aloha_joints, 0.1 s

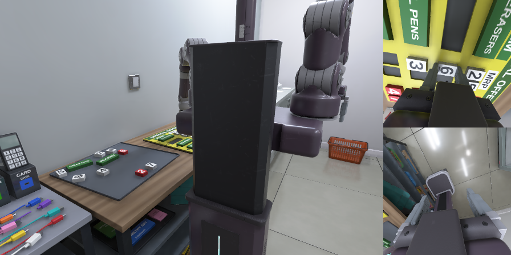R joints 10 -5 29 129 0 27 2, 293 -230 239, 0 0 -100, -21 -98 0, 94. L joints 44 49 36 70 0 25 132, 368 486 29, 0 0 -100, 7 100 0, 42. Torso joints 826. Base. Camera -681 -202 457, 81 50 -30, 52 -86 -2
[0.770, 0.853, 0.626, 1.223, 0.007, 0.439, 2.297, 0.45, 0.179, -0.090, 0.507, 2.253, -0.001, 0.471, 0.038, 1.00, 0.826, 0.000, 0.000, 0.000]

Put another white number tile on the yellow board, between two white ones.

[0.771, 0.853, 0.626, 1.223, 0.007, 0.441, 2.296, 0.57, 0.179, -0.090, 0.507, 2.253, -0.001, 0.471, 0.038, 1.00, 0.826, 0.000, 0.000, 0.000]
